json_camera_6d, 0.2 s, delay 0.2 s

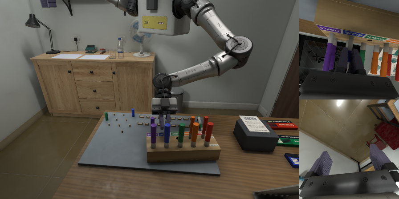R -532 -500 897, 0 89 47, 71 33 -63, 94. L 58 97 635, 3 92 -38, 100 -2 4, 11. Camera 1279, 0 -88 -47
{"right": {"position": [-0.532, -0.500, 0.897], "rotation": [0.709, -0.330, 0.623, 0.705, 0.329, -0.628], "gripper": 0.094}, "left": {"position": [0.058, 0.097, 0.635], "rotation": [-0.027, 0.381, 0.924, 0.999, -0.015, 0.036], "gripper": 0.011}}

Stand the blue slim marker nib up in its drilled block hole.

{"right": {"position": [-0.532, -0.500, 0.897], "rotation": [0.709, -0.330, 0.624, 0.706, 0.328, -0.628], "gripper": 0.094}, "left": {"position": [0.058, 0.106, 0.640], "rotation": [-0.028, 0.380, 0.924, 0.999, -0.014, 0.036], "gripper": 0.009}}
